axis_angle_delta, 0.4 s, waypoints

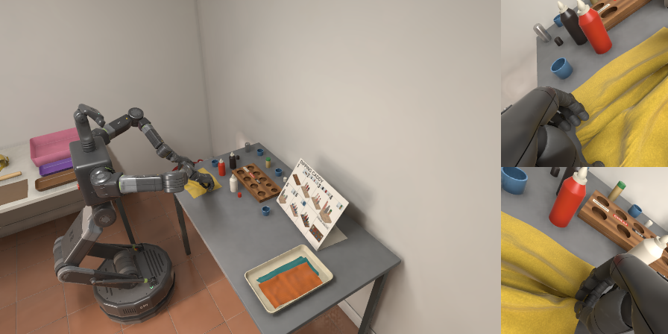R 560 -119 31, 3 9 -100, 100 2 3, 0, tips 16 44 121, 21 59 124, 4 58 124, -13 56 121, -28 58 109. L 512 87 36, 4 -10 -99, -100 -2 -4, 56, tips 15 -11 124, 21 -82 125, 4 -82 125, -13 -82 122, -28 -86 109. Base. Camera 59 -1609 1281, 39 71 -58, 87 -49 -2

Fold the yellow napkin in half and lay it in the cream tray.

right position: 0.0 0.0 0.0; thumb: 0.0 0.8 -0.3; index: 0.0 -0.6 -0.2; middle: 0.1 -0.2 -0.1; ring: 0.0 0.1 0.0; little: 0.0 0.0 0.0
left position: 1.2 0.4 -0.4; rotation: -0.05 0.56 0.83 1.9; gripper: 3.2; thumb: 0.0 -1.1 0.0; index: 0.0 1.1 0.0; middle: 0.0 1.3 0.0; ring: 0.0 1.2 0.0; little: 0.0 1.2 0.0
base: 0.0 0.0 0.0
